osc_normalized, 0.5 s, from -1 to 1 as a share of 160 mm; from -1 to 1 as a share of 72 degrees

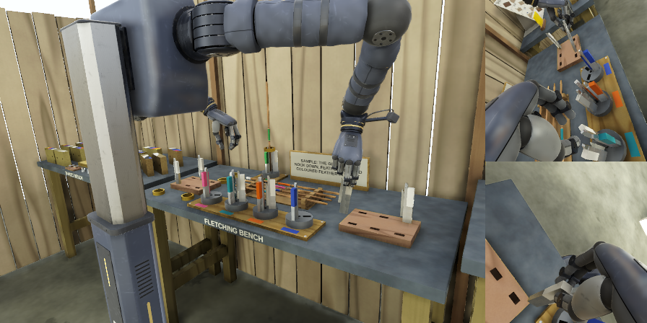R 391 -384 938, 19 21 -96, -90 -36 -25, 6, tips 15 36 124, 24 57 125, 6 56 125, -11 42 56, -22 42 51. L 322 44 1015, 2 -3 -100, -35 93 -4, 23, tips 15 -28 124, 24 -66 126, 6 -65 125, -10 -42 64, -22 -39 56. Base. Camera -421 -744 1221, 70 67 -24, 68 -73 -6

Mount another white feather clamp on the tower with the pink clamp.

[-0.206, 0.482, -0.108, 0.107, -0.071, 0.150, 1.00, 0.000, 0.000, 0.000, 0.000, 0.000, 0.000, 0.000, 0.000, 0.000, 0.000, 0.000, 0.000, 0.000, 0.000, 0.000, 0.301, 0.675, -0.078, 0.007, 0.004, 0.334, 0.52, 0.000, 0.000, 0.000, 0.000, 0.000, 0.000, 0.000, 0.000, 0.000, 0.000, 0.006, 0.007, 0.006, 0.001, 0.015, 0.000, 0.000, 0.000]
